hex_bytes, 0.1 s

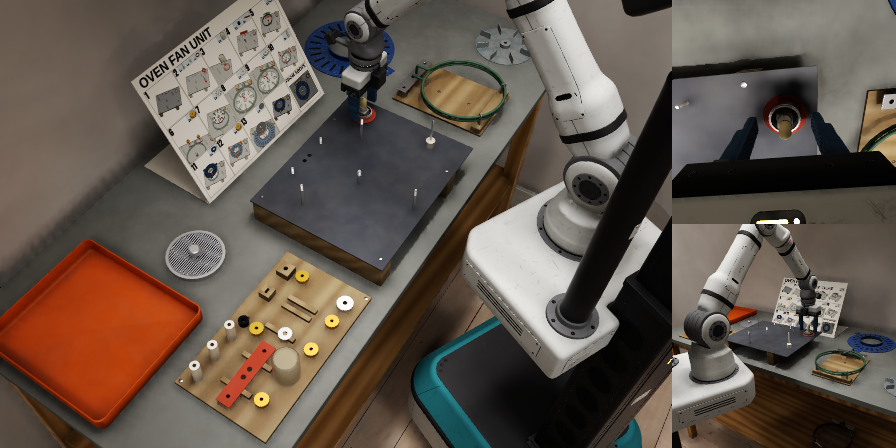R 61 1076 1169, 0 100 0, 55 0 84, 64. Base. Camera 1170, 0 79 61, 100 0 0

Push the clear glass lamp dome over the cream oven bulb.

7D77A06F1800800800704800800800
